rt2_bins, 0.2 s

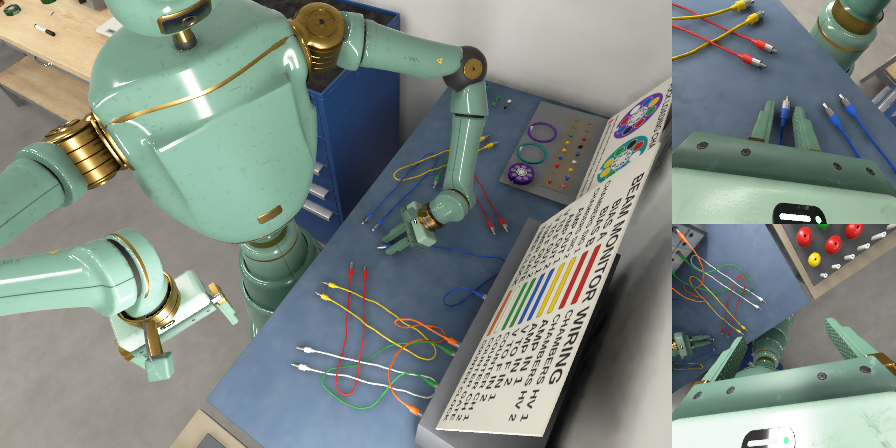R 419 -223 406, 0 0 -100, 0 -100 0, 110. L 273 234 16, -32 -68 -66, -91 42 1, 26. Base. Camera 749 -115 993, -52 23 -82, 55 83 -11

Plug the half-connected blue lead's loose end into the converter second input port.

0 128 128 128 128 128 128 0 128 128 128 128 128 128 254 128 128 128
